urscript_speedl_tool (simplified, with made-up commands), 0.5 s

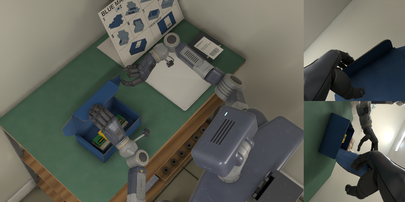R -85 1453 1007, -94 34 2, -2 -1 -100, 44, tips 15 17 124, 24 76 125, 6 77 125, -10 40 66, -22 39 60. L -183 1419 809, -77 6 63, 4 100 -4, 63, tips 15 -8 124, 21 -85 126, 4 -87 125, -13 -86 121, -28 -86 109. Base. Camera 1604, 2 85 52, 100 -2 0

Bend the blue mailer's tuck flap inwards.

right: speedl(in_tool([0.000, 0.000, -0.001, 0.00, 0.00, 0.00]), a=5)
right: rq_move(138)
right: set_thumb([0.000, 0.000, 0.000])
right: set_index([0.000, 0.000, 0.000])
right: set_middle([0.000, 0.000, 0.000])
right: set_ring([0.000, 0.000, 0.000])
right: set_little([0.000, 0.000, 0.000])
left: speedl(in_tool([-0.001, 0.041, -0.007, -0.52, 0.00, 0.00]), a=5)
left: rq_move(101)
left: set_thumb([0.000, 0.000, 0.000])
left: set_index([0.000, 0.002, -0.001])
left: set_middle([0.000, 0.002, 0.000])
left: set_ring([0.000, -0.006, 0.002])
left: set_little([0.000, -0.010, -0.002])
set_base([0.000, 0.000, 0.000])
